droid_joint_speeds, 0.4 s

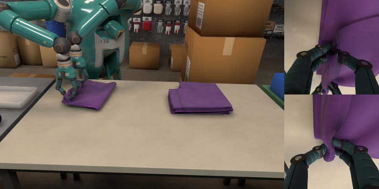R joints 63 85 -75 117 83 -67 -6, 367 -347 49, 1 0 -100, 58 81 1, 6, tips 0 -16 144, 12 8 146, -12 6 146. L joints 125 -18 -109 68 -61 49 153, 263 -263 47, 9 -5 -99, 58 81 1, 2, tips 0 13 143, 12 -5 145, -12 -6 146. Torso joints 486. Base. Camera 1313 -601 533, -72 52 -46, 57 82 3

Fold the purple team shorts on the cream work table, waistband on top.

[-0.02, 0.01, 0.00, 0.00, -0.01, 0.02, 0.00, 1.00, 0.000, 0.000, 0.000, 0.000, 0.000, 0.000, 0.000, 0.000, 0.000, -0.01, -0.02, 0.00, -0.02, 0.00, 0.00, 0.00, 1.00, 0.000, 0.000, 0.000, 0.000, 0.000, 0.000, 0.000, 0.000, 0.000, 0.000, 0.000, 0.000, 0.000]
